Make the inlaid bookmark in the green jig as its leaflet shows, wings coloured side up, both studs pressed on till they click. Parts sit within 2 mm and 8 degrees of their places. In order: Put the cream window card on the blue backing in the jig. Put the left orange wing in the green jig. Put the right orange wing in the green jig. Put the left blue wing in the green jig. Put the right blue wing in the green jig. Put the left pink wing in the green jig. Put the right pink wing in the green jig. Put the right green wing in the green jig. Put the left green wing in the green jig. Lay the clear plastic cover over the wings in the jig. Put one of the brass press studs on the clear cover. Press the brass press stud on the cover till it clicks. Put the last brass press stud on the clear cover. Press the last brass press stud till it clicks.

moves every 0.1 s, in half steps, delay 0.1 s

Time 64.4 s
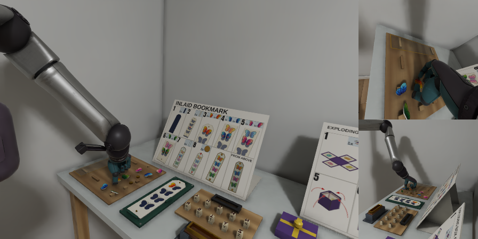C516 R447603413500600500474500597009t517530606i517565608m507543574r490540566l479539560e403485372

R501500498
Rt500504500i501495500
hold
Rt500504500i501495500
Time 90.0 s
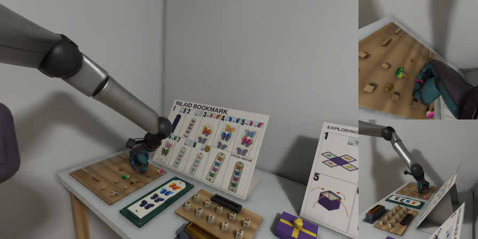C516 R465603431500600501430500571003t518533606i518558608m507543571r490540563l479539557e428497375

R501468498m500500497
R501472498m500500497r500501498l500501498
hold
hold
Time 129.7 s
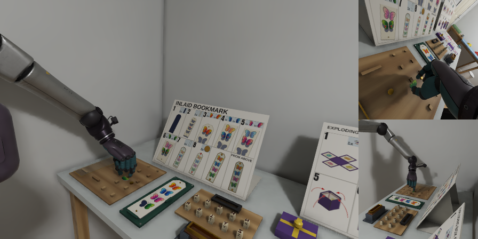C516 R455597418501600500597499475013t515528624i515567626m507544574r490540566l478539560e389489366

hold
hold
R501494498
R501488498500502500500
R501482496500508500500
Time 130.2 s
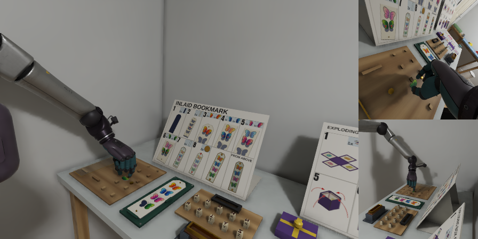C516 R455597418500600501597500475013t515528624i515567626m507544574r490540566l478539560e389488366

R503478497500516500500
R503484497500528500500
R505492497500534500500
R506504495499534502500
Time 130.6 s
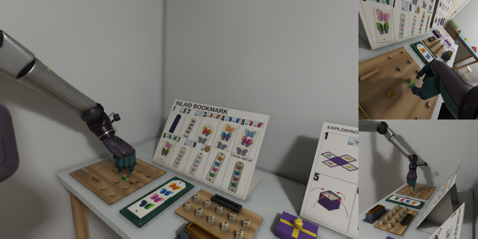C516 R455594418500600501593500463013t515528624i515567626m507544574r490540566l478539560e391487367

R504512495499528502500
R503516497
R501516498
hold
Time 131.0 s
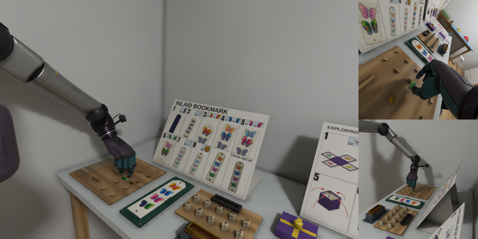C516 R455596418500600500588500452013t515528624i515567626m507544574r490540566l478539560e394489368

hold
hold
hold
R501508496501502498500
R501514496
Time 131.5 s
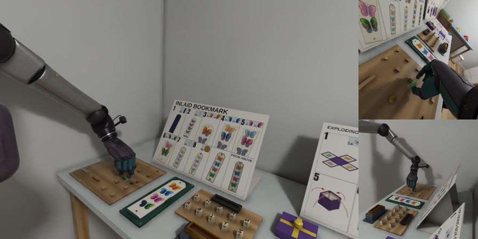C516 R455597418499600500588501452013t515528624i515567626m507544574r490540566l478539560e394490369

R501518496
R501512496
R501508496
hold
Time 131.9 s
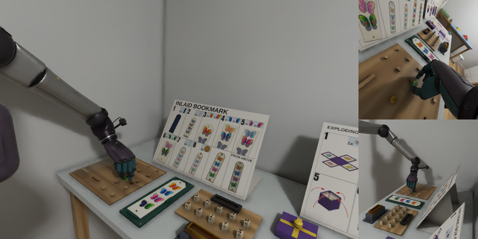C516 R455600418500600500587500451012t515527624i515566625m507544574r490540566l478539560e395493368

Rt500506500i500495500
hold
Rt500506500i500494500
Rt500505500i501493500
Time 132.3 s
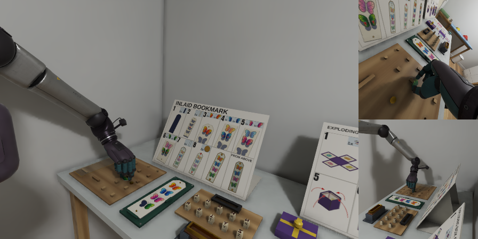C516 R455600418501600500587500451008t515531625i515565626m507544574r490540566l478539560e395493368

Rt500505500i501493500
Rt500503499i501494498
Rt500506498i501493497m500500497r500500497l501500498
R501498498
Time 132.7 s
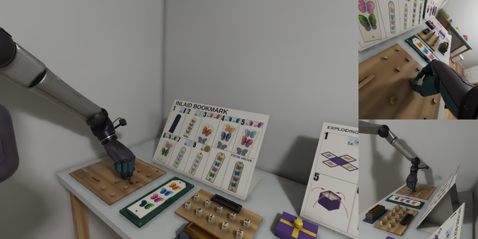C516 R455600418501600500587499451003t515534625i516561626m507544574r490540566l478539560e395493368

R501488498m500500497r500500497l501500497
R501470498m500500497r500500497
R501454498m500500497l500500498
R501458498
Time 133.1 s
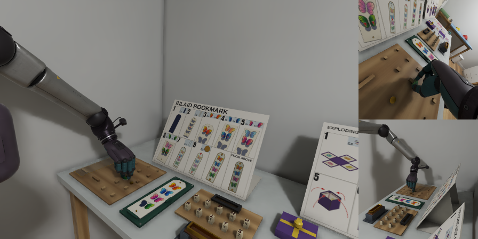C516 R455598418500600500587500451004t515533625i516561626m507544570r490540562l479539556e394490368

Rm500500497r500501498l500501498
R501488496
hold
hold
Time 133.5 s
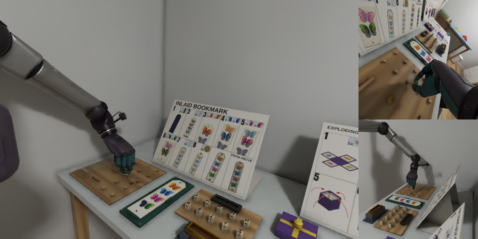C516 R455593418500600500587500451004t515533625i516561626m507544567r490541560l479540554e393487368

hold
R502498494500494500500
R505498491502488501500
R512500483503476503500
R516500476505466504500
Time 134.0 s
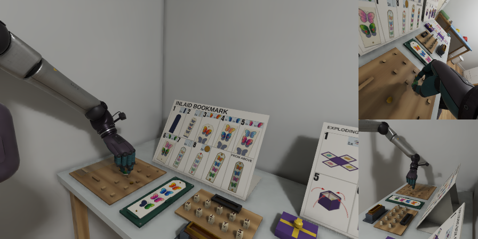C516 R455593417500600501589500454004t515533625i516561626m507544566r490541560l479540554e392486368

R520498470507456504500
R521498467508452502500
R521498465508448502500
R524498463508448502500
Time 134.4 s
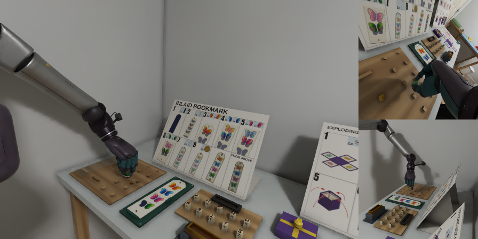C516 R458594413498600503596503473004t515533625i516561626m507544566r490541560l479540554e389482366

R521498465507448504500
R522498463507448504500
R523498465508448502500
R523498465510450503500
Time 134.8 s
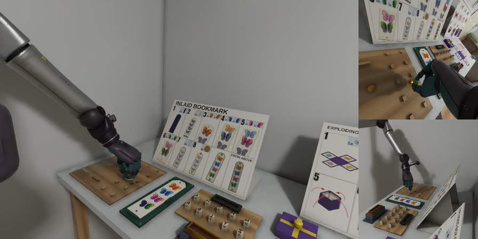C516 R461594408494600506600506501004t515533625i516561626m507544566r490541560l479540554e390474366

R523498465510450503500
R523498465507448504500
R521498465507448504500
R521498465507448504500
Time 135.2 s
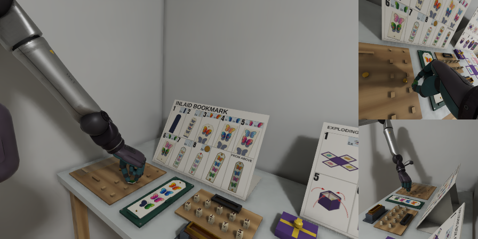C516 R465594402490599508594507533004t515533625i516561626m507544566r490541560l479540554e404465370

R521498465509448505500
R521498467509448505500
R521500467509448505500
R521500465509448505500
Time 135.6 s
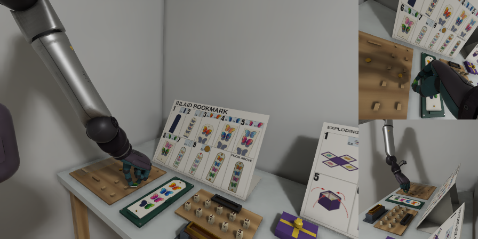C516 R468593397486599508581507559004t515533625i516561626m507544566r490541560l479540554e419462373

R521500465508448507500
R521500465508450507500e584512505
R523500465506450506500
R523500465507448504500
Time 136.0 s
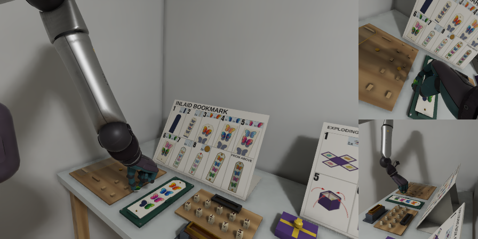C516 R471594392481598508561506579004t515533625i516561626m507544566r490541560l479540554e432463374

R523498465507448504500
R523498465509448505500
R523500465507450504500
R521504467507454504500e553534497
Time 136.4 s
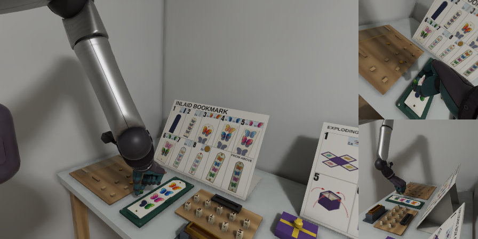C516 R474593388478597506539504592004t515533625i516561626m507544566r490541560l479540554e441466374

R516510474505462504500e538538499
R510518480505472504500
R506520487
R502518492501492502500
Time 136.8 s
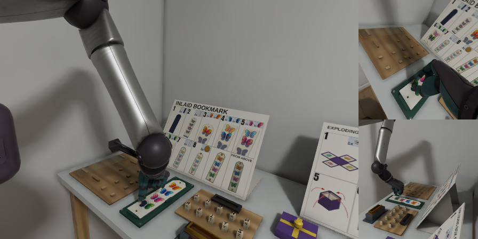C516 R477595384475597503518501598004t515533625i516561626m507544566r490541560l479540554e448471374

R501512496
hold
hold
R501500498
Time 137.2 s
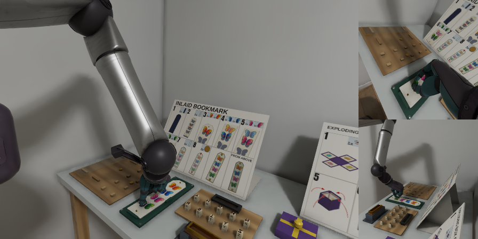C516 R477597383474596503514501599004t515533625i516561626m507544566r490541560l479540554e449474374

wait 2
R501502498
R502506499
R504506499
Rr500501499
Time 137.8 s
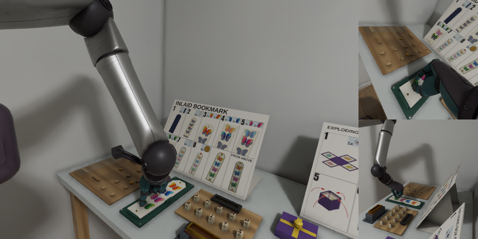C516 R478598383474596503514501599004t515533625i516561626m507544566r490541560l479540554e450474374

R504500499t501503499i501496499m500500502r500500501l500500501
Rt500499499i500500499m500498504r500499503l500500503
Rt500497500i499503500m500498505r500497504
Rt500497500m500498504r500498503l500500503
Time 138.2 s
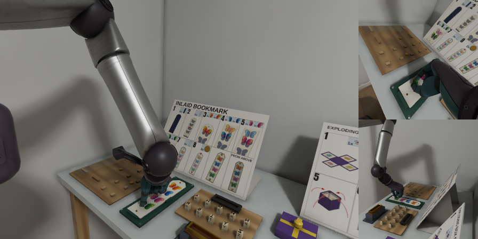C516 R478598383474596503514501599004t515533624i516561625m507543569r490540562l478540556e450475374

Rt500497500m500500502r500500502
Ri500501500m499501502
Rr500501501l500500501
Rr500500502
Rm500501501r500500502
Rr500501501l501499501
hold
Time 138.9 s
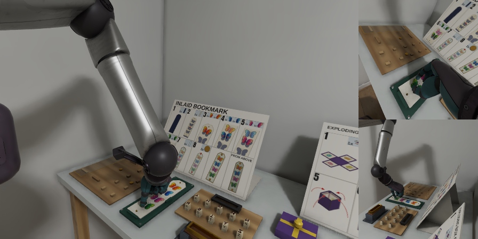C516 R478598383474596503514501599009t515530624i515564625m506543574r490540566l478540559e450475374

hold
R501492498t500488500i500512500
R498486499t500485500i500515500
R489478509500494500500
R474476523500486500500
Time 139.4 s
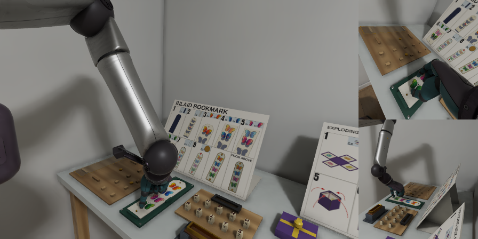C516 R478597383474596503514501599026t515518624i515576626m506544574r490540566l479539560e450474374

R450478547500474500500
R429484568500464500500
R414492582502456501500e439492508
R405496590502450501500e433500509
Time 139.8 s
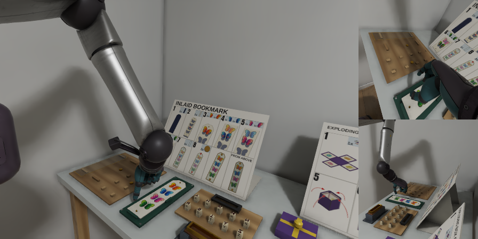C516 R470594391473596499500501600032t515515624i515579625m506544574r490540566l479539560e445470374

R405498592502448501500
R402496593500448500500
R402496593500450500500
R402496593502450501500
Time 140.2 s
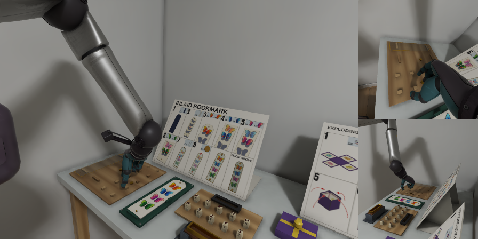C516 R455594406474596492472500596032t515514624i515579625m506544574r490540566l479539560e435471375

R402498593502450499500
R402498593502450499500e449538503
R402496593502448499500
R403498592502450501500
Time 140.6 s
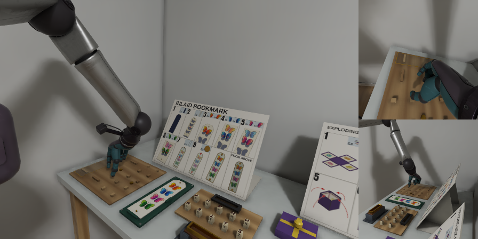C516 R438594423478597485444500583032t515514624i515579625m506544574r490540566l479539560e425476376

R409498585502452501500
R421502574500458500500
R442504553500470500500
R461504532502480501500
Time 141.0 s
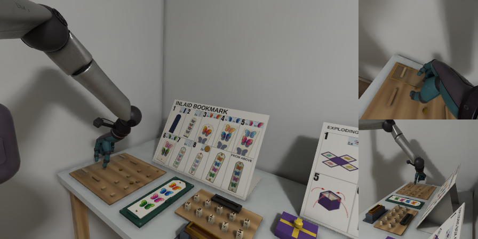C516 R425594435483596480425500567032t515514624i515579625m506544574r490540566l479539560e422485376

R481502515
R492500506502496501500
hold
hold
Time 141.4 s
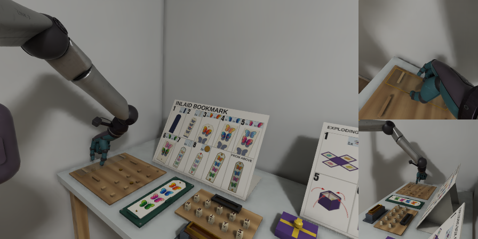C516 R422595437483597480423500563032t515514624i515579625m506544574r490540566l479539560e422487376

hold
R505502497
R507506496
R507510496
R505512497
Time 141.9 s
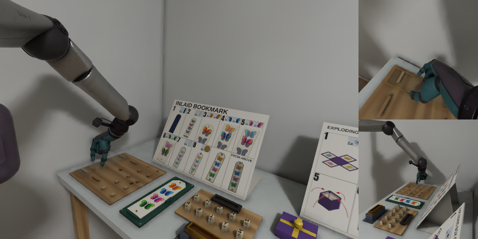C516 R423596437483597480423500563032t515514624i515579625m506544574r490540566l479539560e422488376

R501514496
R501514498
hold
hold
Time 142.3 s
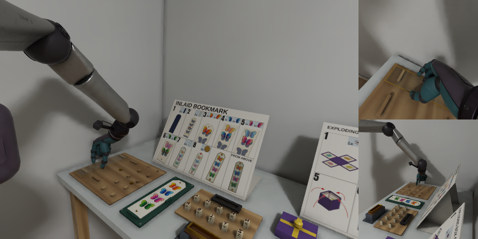C516 R423598437483597480423500563032t515514624i515579625m506544574r490540566l479539560e423490376

hold
Rt500506500i500495500
hold
Ri500495500
Rt500504500i500495500
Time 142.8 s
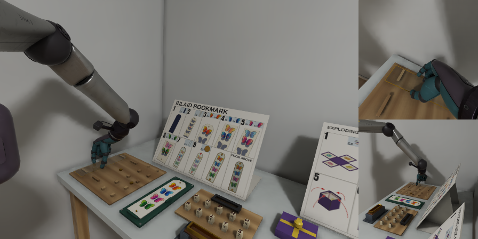C516 R423598437483597480423499563026t515518624i515575625m506544574r490540566l479539560e423490376

Rt500504500
Rt500501500i500499500
Rt500505499i500494499m500500499r500500499l500500499
Rt500508498i500491498m500500497r500500497l500500497
R501500496
R501496496m500500497r500500497l501500497
R501490496i501492499m500500497r500500497l501501498
R501482496m500500497l501501498
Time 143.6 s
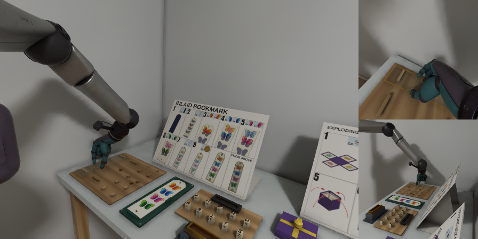C516 R423598437483597480423499563025t515518624i515574625m506544570r491540562l479539556e423490376

R501476498m500500497r500500497l500500498
R501472498
R501472498t500507500i501493499m500500497r499500497l500500498
R501478498t500504500i500496499r499501498
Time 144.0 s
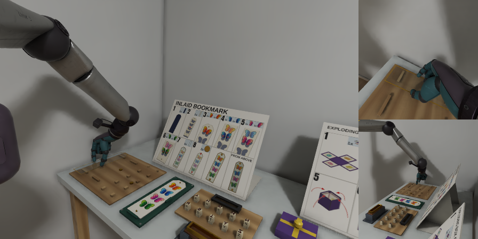C516 R423596437483597480423499563025t515519624i515574625m506544567r491540560l479540554e422488376

Rm500501499r499502500l500501500
Rm500500501
Ri501496500m500500502r500501502l500500501
hold
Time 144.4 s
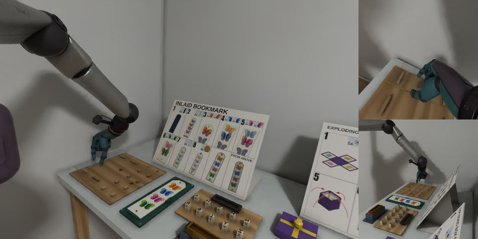C516 R423593437483597480423499563026t515518624i514574625m506544566r490542559l479541553e422486376

Rt501505499i501495499
R504498495t500504499i500496499
R514498488l501500501
R528498477m500500501
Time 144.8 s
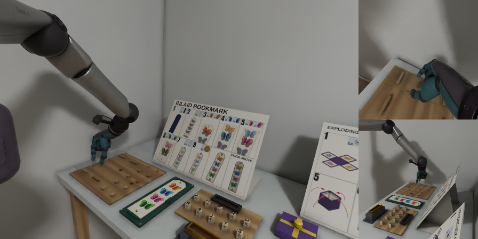C516 R423593437483597480423500563025t515518624i515574625m506544567r490542560l478540554e422485376

R555498456t501505500i501495500
R580500437t501506499i501494499m500500499
R602500420t501507499i501493499r500500499l500500499
R612498413500502500500t500506499i500494499m500500498r500500498
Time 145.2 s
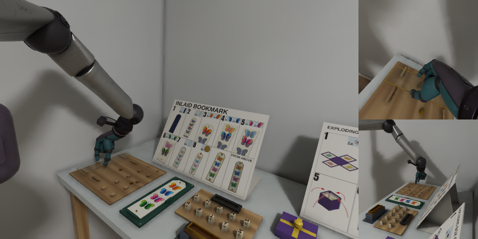C516 R430593432483597480423499563025t515518624i515574625m506544568r490542560l479540555e424483376

R616498408i501493499l500501498
R619500407t501508499m500501499r500500498
R619500407501502502500t501509499i501492499m500501498r500501498
R619500407l500501499
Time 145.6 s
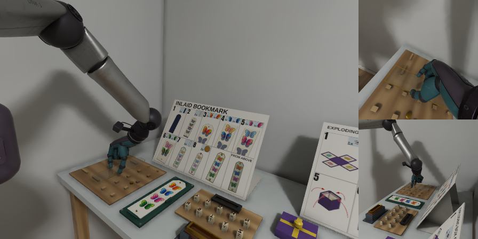C516 R448593418483597481423499564026t515518624i515574625m506544566r490542558l479541553e432480376

R619498407m500500498r500501498
R619498407t501507499i501493499l500500499
R619500407t500504499i500495499m500500501r500499500l500499500
R614502409500502500500t500504500i500496499m500499502r500499502l501499502
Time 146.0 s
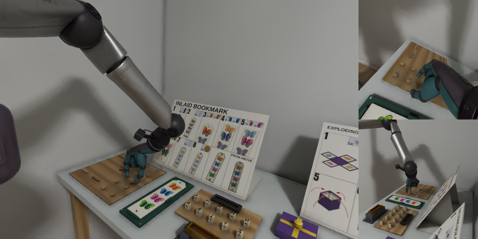C516 R466593404482597482424498565026t515519624i515574626m506545563r490543556l478542551e444480375

R597508423m500499503r500499503
R575512439t500504500m500499503l501499502
R548516460
R525514479t501506499i501494499
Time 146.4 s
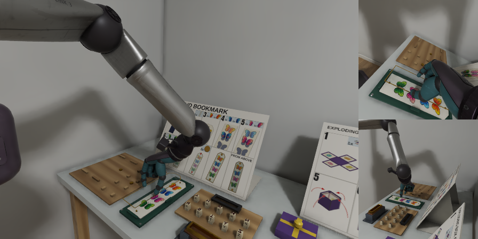C516 R484595391482597482424498565025t515518625i515574625m506544567r490542559l479540554e458483372

Rt501507499i501493499m500501499r500500499l500501500
R503504497t501508499i501492499m500501498l500501499
Rt501509499m500500497r500501498l500501498
Rm500500497
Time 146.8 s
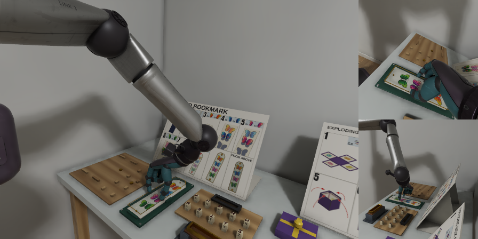C516 R486596389482597482424498565026t515518624i515574625m506544566r490542559l479541553e459485372

Rt501507499i501493499r499501498
Rt500504499i500495499m500501500r499500500
Ri500496499m500500502r500499501l500500501
Rm500500503r500499502l500499502
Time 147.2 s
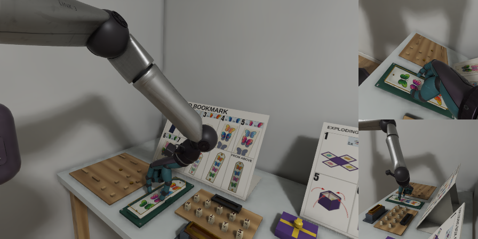C516 R486596389482597482424498565026t515519624i515574625m506544564r490543557l478541552e459485372

Rm500499503r500499502
R498500499
Rt501506499i501494499
Rt501507499i501493499m500500499r500501499
R499498498t501508499i501492499m500501498l501501499
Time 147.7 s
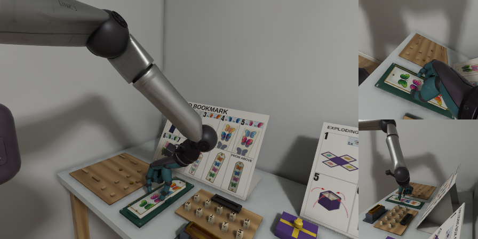C516 R486596389482597482424498565025t515518624i515574625m506544567r490541559l478540554e459485372

R499498498i501491499r500501498l501501498
Rm500501498r500501498
Rm500500498r500501498l500501498
R499500498m500500498
